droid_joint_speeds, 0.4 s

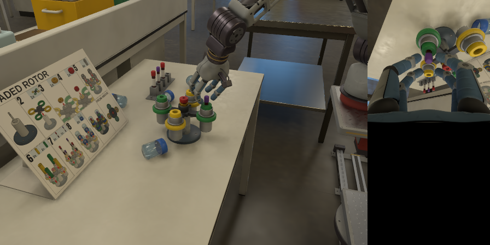R joints -40 35 92 -28 55 11, 821 315 164, 26 -27 -92, 71 71 -1, 27, tips 18 -22 146, 18 22 147, -18 21 146, -18 -21 146. Torso joints 385. Base. Camera 615 1180 601, 26 -81 -52, -95 -30 0

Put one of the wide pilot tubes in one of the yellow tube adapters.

[0.09, -0.07, -0.06, 0.03, 0.08, -0.15, 0.77, 0.000, -0.003, 0.000, 0.000, 0.003, -0.003, 0.000, 0.005, 0.000, 0.000, -0.005, 0.001, 0.000, 0.000, 0.000, 0.000]
